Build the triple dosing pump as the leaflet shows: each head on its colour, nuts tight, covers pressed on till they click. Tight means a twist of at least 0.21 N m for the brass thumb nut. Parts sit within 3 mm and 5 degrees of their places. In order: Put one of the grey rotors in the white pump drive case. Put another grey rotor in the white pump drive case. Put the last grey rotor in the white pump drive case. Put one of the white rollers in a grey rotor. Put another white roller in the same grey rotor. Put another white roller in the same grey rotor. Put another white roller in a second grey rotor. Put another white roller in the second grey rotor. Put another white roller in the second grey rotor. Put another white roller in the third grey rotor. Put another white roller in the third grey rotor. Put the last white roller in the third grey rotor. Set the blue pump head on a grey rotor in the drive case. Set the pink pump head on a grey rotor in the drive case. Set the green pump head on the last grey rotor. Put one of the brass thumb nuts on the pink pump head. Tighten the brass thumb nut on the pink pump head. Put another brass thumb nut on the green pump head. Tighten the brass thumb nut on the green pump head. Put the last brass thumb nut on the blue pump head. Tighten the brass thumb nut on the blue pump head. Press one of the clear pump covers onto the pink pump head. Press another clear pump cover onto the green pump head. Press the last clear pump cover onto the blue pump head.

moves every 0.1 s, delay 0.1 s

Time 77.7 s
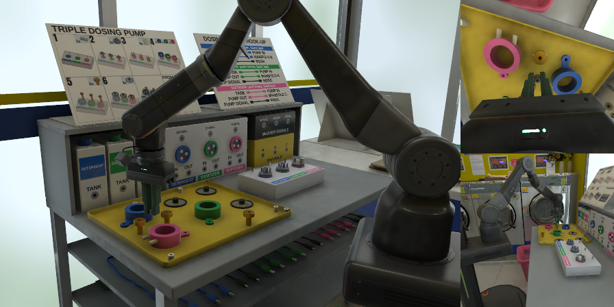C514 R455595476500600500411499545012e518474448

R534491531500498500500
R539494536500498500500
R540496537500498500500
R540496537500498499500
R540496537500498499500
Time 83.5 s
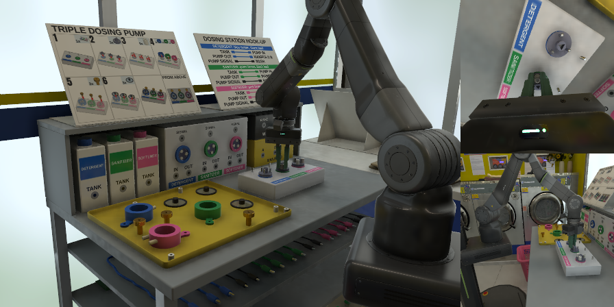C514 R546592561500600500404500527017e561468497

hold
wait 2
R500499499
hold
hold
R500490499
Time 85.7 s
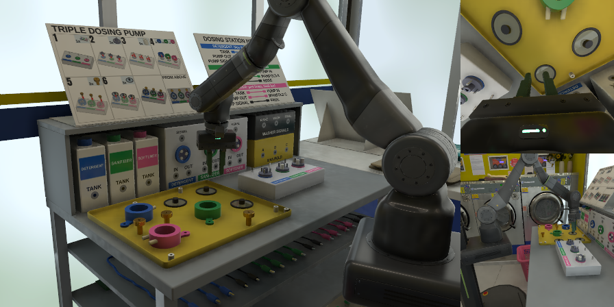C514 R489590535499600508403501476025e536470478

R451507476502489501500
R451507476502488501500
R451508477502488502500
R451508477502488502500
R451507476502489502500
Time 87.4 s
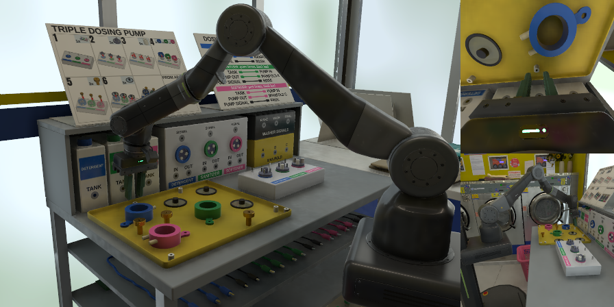C514 R435599511488598513427500431025e509490464

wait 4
R501499500
hold
hold
R501506499
R500513499
R500516499
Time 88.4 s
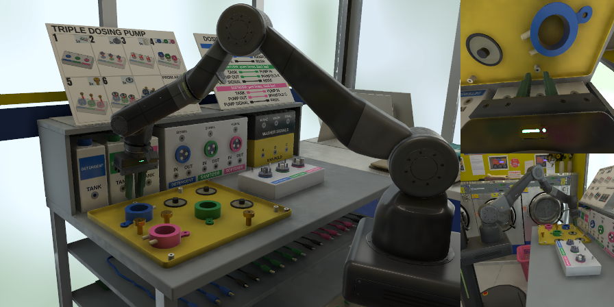C514 R436601511488598513427500431025e508492464

R500512500
R502507500
hold
R501499500
R500499500500500500475
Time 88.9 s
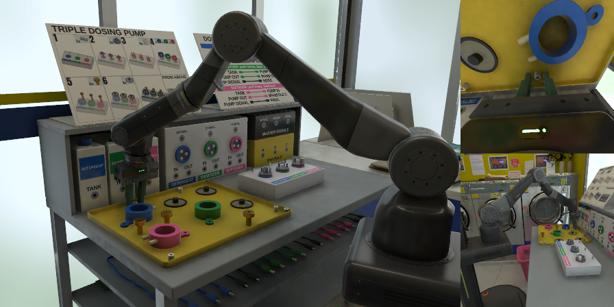C514 R435606511488598513427500431025e507494464

hold
hold
hold
hold
hold
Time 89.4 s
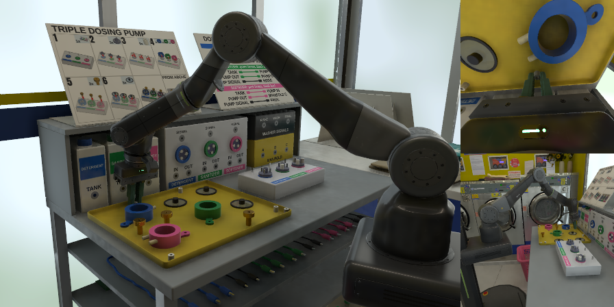C514 R435606511488598513427500431012e507494464

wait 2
R501490500
R503481501
R511478505
R521482510
R533486518
R543490523
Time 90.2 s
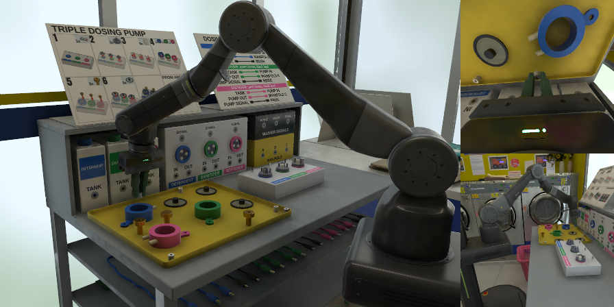C514 R440598513488598513427500431012e511488465

R548493526
R549493526500499499500
R548492526
R548492526
R548492526500500500500
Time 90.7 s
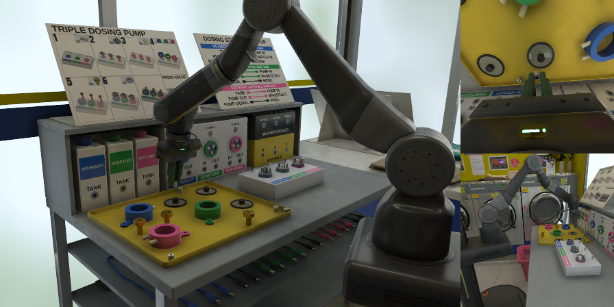C514 R466594528488599513428500431012e527475474

R549492526
R549492526500499500500
R548492526
R548492525
R548492525
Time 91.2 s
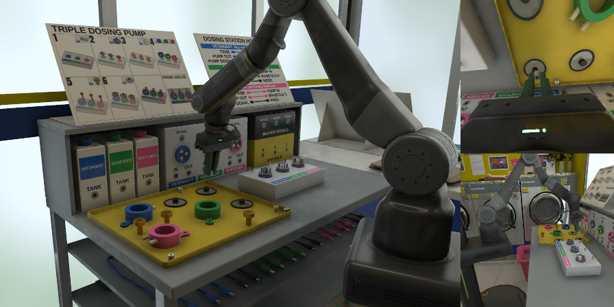C514 R492590542488599512429499430012e541468481

R548492526
R548493526
R548492526500499499500
R548492525
R548492525
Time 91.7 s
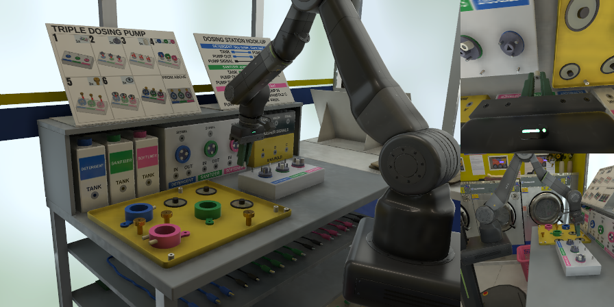C514 R515587555488599512429500429012e551466486

R547492525
R543493523501499500500
R537494519
R527495513
R517496508
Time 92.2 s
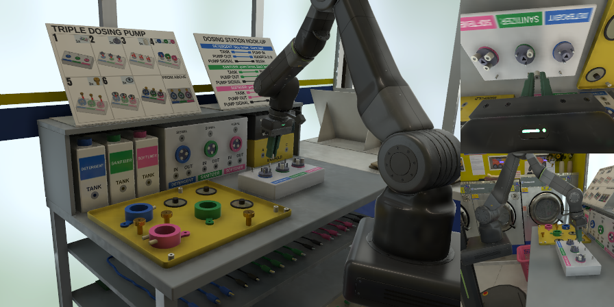C514 R540583568487598512430500429012e564464493

R508498503
hold
hold
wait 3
R500499498
hold
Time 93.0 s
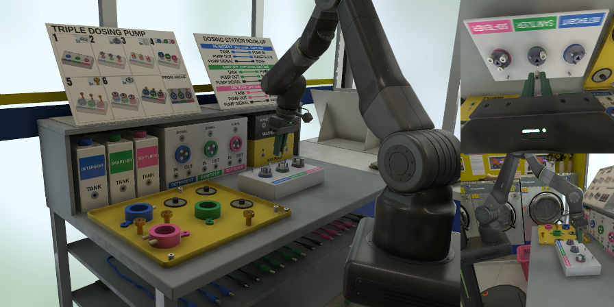C514 R543583570488599512430500429012e565465493

R500498498
hold
hold
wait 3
R501506498
R501512497
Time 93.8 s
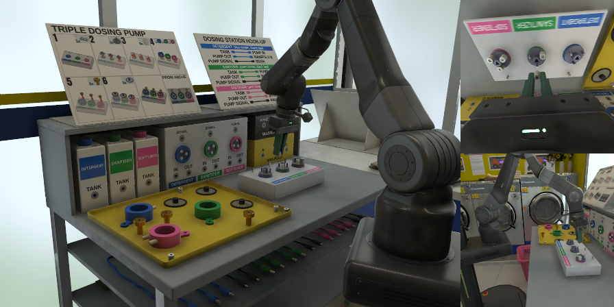C514 R543582570488599512430500429012e565464493

R501512497
R500509498
R500507498
R500505499
R501502499
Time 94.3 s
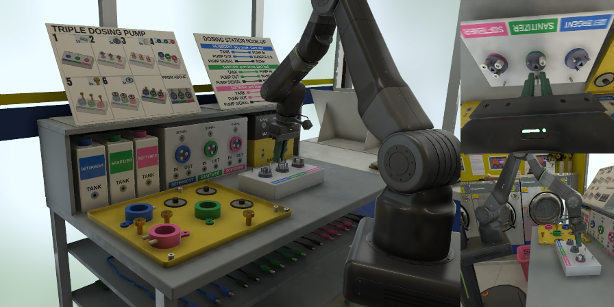C514 R543589569488599512430500429012e564467496

hold
hold
hold
R500503499
R500507499
R501507499
